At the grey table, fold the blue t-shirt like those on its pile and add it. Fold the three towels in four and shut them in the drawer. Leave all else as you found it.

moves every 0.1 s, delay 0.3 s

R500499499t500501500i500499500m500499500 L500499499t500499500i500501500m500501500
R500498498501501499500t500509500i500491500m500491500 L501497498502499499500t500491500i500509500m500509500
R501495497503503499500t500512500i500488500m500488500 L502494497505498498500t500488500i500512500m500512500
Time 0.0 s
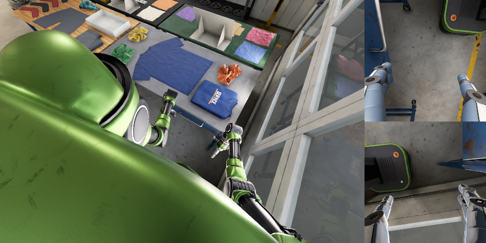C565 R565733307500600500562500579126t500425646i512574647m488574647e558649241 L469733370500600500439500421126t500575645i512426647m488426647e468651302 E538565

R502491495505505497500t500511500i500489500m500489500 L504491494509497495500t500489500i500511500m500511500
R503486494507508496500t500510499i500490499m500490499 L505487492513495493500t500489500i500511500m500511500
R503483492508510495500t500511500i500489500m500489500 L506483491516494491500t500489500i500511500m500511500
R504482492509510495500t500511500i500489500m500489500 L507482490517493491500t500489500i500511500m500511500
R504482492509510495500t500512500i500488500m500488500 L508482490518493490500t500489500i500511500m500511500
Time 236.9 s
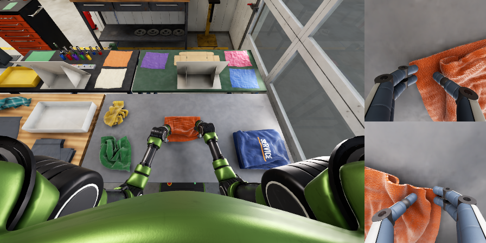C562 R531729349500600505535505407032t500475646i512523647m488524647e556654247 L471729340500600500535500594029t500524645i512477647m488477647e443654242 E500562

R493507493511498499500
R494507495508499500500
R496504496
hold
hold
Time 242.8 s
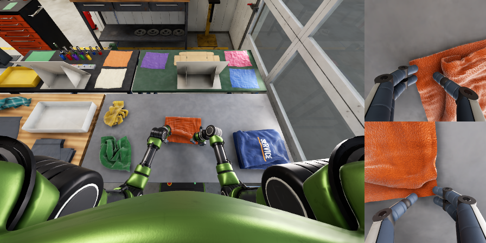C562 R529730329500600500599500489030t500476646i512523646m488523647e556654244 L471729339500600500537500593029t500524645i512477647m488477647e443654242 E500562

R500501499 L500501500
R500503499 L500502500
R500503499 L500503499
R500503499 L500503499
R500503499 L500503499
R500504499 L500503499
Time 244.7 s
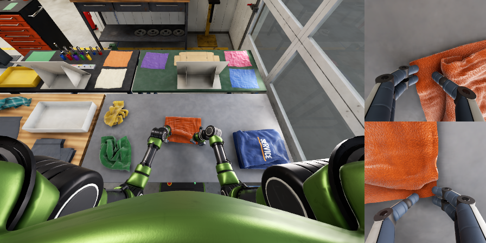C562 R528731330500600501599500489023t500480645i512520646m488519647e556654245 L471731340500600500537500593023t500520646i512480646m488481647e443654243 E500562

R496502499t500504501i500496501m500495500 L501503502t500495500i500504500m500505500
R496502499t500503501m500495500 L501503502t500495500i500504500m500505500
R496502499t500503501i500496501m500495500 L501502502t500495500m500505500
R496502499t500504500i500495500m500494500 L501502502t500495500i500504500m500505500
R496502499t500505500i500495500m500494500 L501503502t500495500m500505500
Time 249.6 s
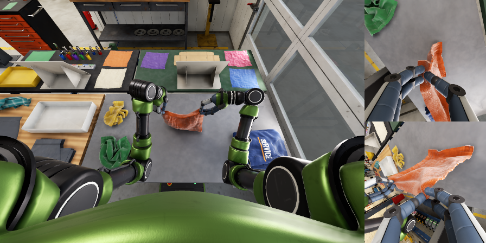C562 R526641343436577500576563483000t500493645i512507646m488501646e559652267 L473646348500600500553500585000t500506645i512491647m488491647e450651273 E500562

R500495498e500495501 L499495499e500495502
R500487499e500488501 L499487499e500487502
R500478499e500479502 L499478499e500479503
R500470499e501474503 L500470499e501474505
R499468498e501473504 L500468499e501472505
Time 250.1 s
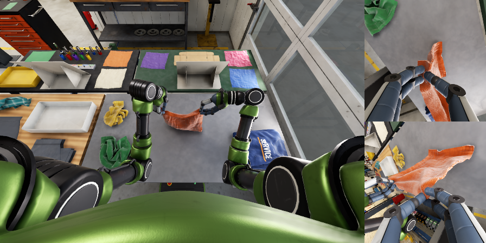C562 R526640343436577500576563483000t500493645i512507646m488501646e559652267 L473645348500600500553500585000t500506645i512491647m488491647e450650273 E500562

R499470498e500473503 L500470498e501473504
R499473499e500474501 L500474498e500474501
R500474499e500474501 L500474498e500474501
R500476499e500474500 L499477499e500474499
R500483499e499477497 L499483499e499478496
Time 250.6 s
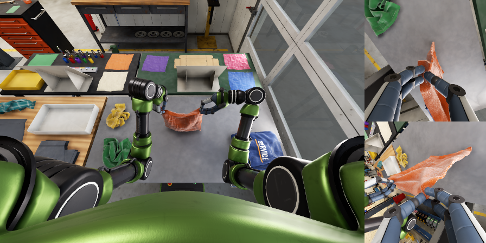C562 R526639343436577500576563483000t500493645i512507646m488501646e560652268 L473644348500600500553500585000t500506645i512491647m488491647e451650274 E500562

hold
hold
hold
hold
hold
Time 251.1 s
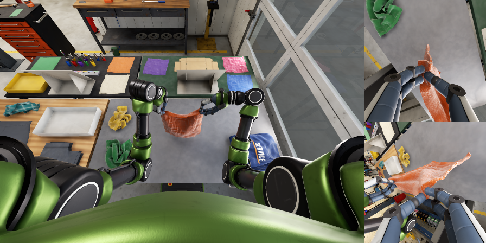C562 R526641343436577500576563483000t500493645i512507646m488501646e559652267 L473646348500600500553500585000t500506645i512491647m488491647e450651273 E500562

hold
hold
hold
hold
hold
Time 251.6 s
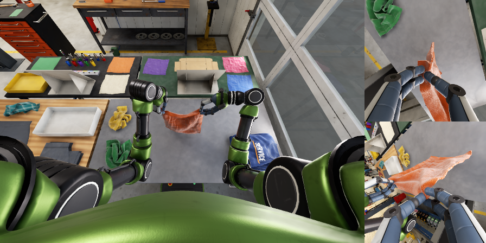C562 R526641343436577500576563483000t500493645i512507646m488501646e559652267 L473646348500600500553500585000t500506645i512491647m488491647e450651273 E500562

hold
hold
hold
hold
hold
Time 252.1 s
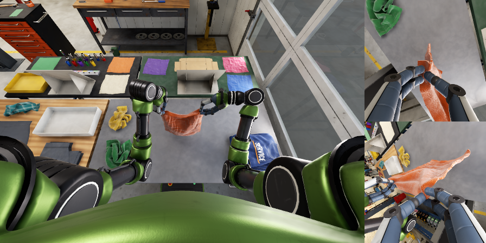C562 R526641343436577500576563483000t500493645i512507646m488501646e559652267 L473646348500600500553500585000t500506645i512491647m488491647e450651273 E500562

hold
hold
hold
hold
hold
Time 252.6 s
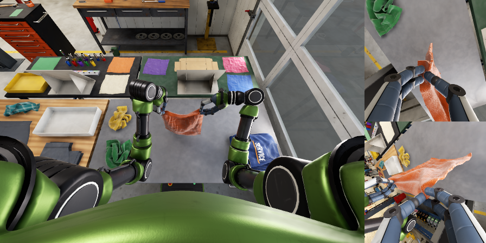C562 R526641343436577500576563483000t500493645i512507646m488501646e559652267 L473646348500600500553500585000t500506645i512491647m488491647e450651273 E500562

hold
hold
hold
hold
hold
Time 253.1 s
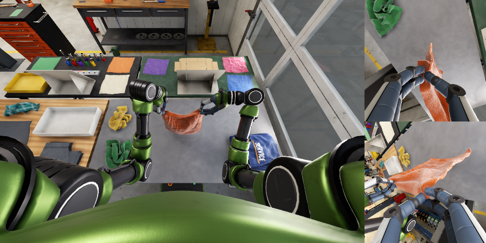C562 R526641343436577500576563483000t500493645i512507646m488501646e559652267 L473646348500600500553500585000t500506645i512491647m488491647e450651273 E500562

hold
hold
hold
hold
hold
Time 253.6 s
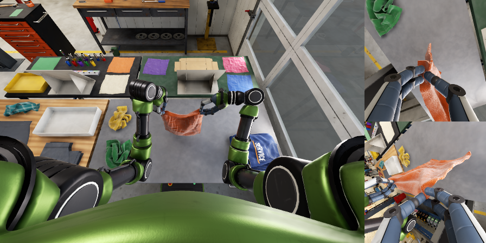C562 R526641343436577500576563483000t500493645i512507646m488501646e559652267 L473646348500600500553500585000t500506645i512491647m488491647e450651273 E500562

hold
hold
hold
hold
hold
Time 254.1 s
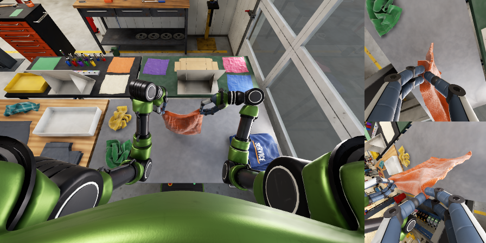C562 R526641343436577500576563483000t500493645i512507646m488501646e559652267 L473646348500600500553500585000t500506645i512491647m488491647e450651273 E500562

hold
hold
hold
hold
hold
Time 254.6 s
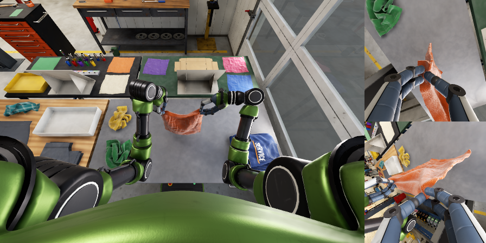C562 R526641343436577500576563483000t500493645i512507646m488501646e559652267 L473646348500600500553500585000t500506645i512491647m488491647e450651273 E500562

hold
hold
hold
hold
hold
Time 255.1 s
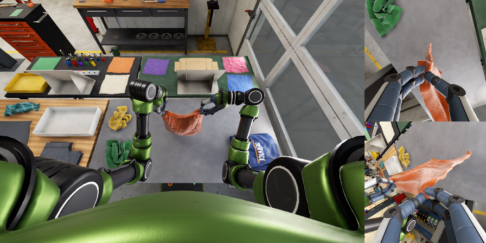C562 R526641343436577500576563483000t500493645i512507646m488501646e559652267 L473646348500600500553500585000t500506645i512491647m488491647e450651273 E500562

hold
hold
hold
hold
hold
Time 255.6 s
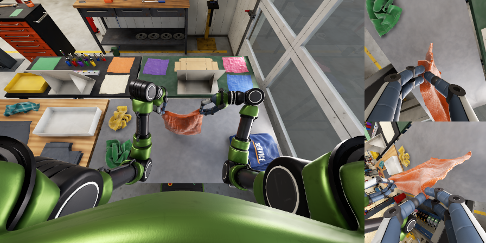C562 R526641343436577500576563483000t500493645i512507646m488501646e559652267 L473646348500600500553500585000t500506645i512491647m488491647e450651273 E500562

hold
hold
hold
hold
hold
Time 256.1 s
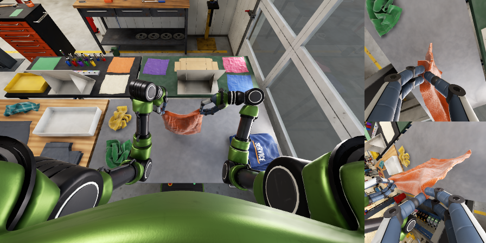C562 R526641343436577500576563483000t500493645i512507646m488501646e559652267 L473646348500600500553500585000t500506645i512491647m488491647e450651273 E500562

hold
hold
R500500492 L500500492499501500500
R500500485499499501500 L499501484498502500500
R501501475498499502500 L499502474497503500500
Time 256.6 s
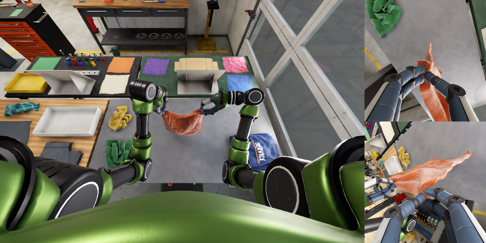C562 R526641343436577500576563483000t500493645i512507646m488501646e559652267 L473646348500600500553500585000t500506645i512491647m488491647e450651273 E500562

R501502471498498503500 L498504469496503500500
R501509483498498501500 L498511480496501500500
R500517501498498498500 L499519498496499500500
R500523518498499496500 L500524515497497501500
R499525528498499494500 L500527526497497501500
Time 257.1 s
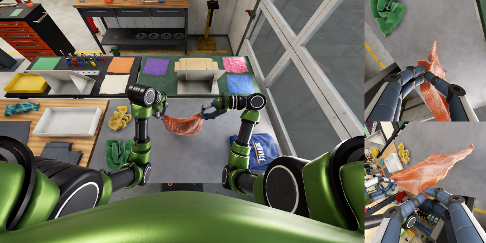C562 R527642336434575497574565483000t500493645i512507646m488501646e558653261 L472647340500600496555503583000t500506645i512491647m488491647e449652267 E500562

R500524532499499494500 L500526530498496500500
R499523532500499494500 L500525529498496500500
R500521531500500495500 L500522528498497500500
R499520531500500495500 L500520528498497500500
R499519532500500495500 L500519529499497500500
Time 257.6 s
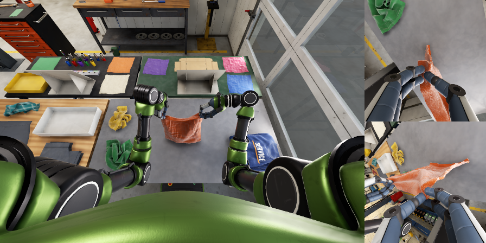C562 R527652346440580494579559483000t500493645i512507646m488501646e559652268 L472658349500600491551508586000t500506645i512491647m488491647e449651269 E500562

R499518534500500495500 L499519530498497501500
R500518535499500495500 L499519531498497501500
R500517536499500496500 L500519532498498500500
R500517535500499496500 L500519531498498500500
R500517535500500496500 L500518531498498500500
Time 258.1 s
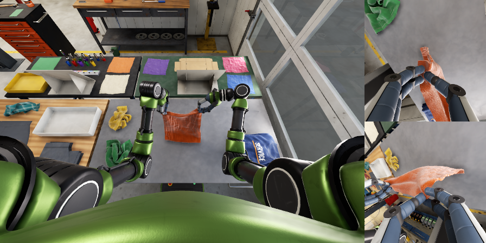C562 R527661361446584493583553482000t500493645i512507646m488501646e560649279 L472667362500599487547511587000t500506645i512491647m488491647e450649278 E500562

R499517534500500495500 L500518530498497501500
R499517533500500495500 L500518529498497500500
R499514528500500496500 L500515525
R500511522500500497500 L499511520499498500500
R500506512 L499506511
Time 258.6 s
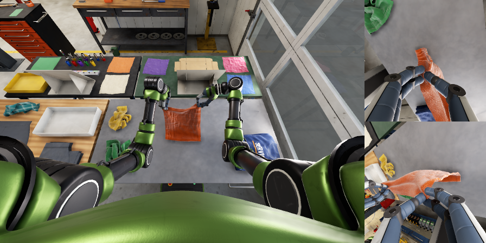C562 R527669376451587491586547482000t500493645i512507646m488501646e560643292 L473675375500599483544515588000t500506645i512491647m488491647e451645287 E500562

hold
L500500500
L500499499501500500500
hold
L500499499
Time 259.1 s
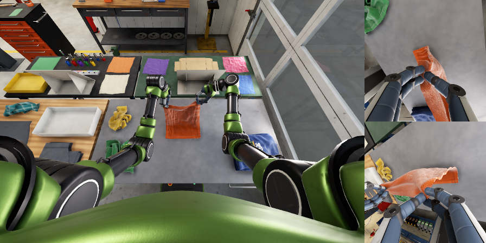C562 R527672381453588491588545482000t500493645i512507646m488501646e560640297 L472679380500598482542516589000t500506645i512491647m488491647e452643291 E500562

hold
hold
hold
hold
hold
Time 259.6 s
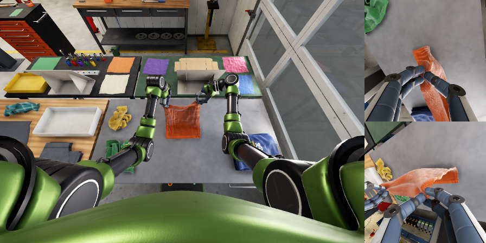C562 R527672381453588491588545482000t500493645i512507646m488501646e560640297 L473679380500598483543516589000t500506645i512491647m488491647e452643291 E500562

hold
hold
hold
hold
hold
hold
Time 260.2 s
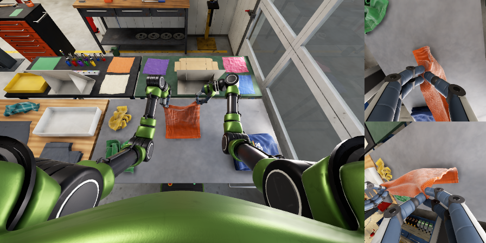C562 R527672381453588491588545482000t500493645i512507646m488501646e560640297 L473679380500598483543516589000t500506645i512491647m488491647e452643291 E500562

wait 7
Re500504504 L499498499e500504504
R500498499e500509505 Le501509505
Re500514506 Le501514507
Re500517506 Le501516508
Re500519506 Le501518508
